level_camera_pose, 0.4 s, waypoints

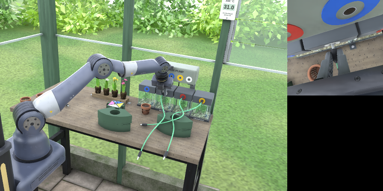R 156 612 1425, 17 89 43, 93 -1 -36, 12. Base. Camera 746, 3 41 91, 100 -7 0
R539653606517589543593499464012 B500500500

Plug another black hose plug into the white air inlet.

R539653607517588544593500464000
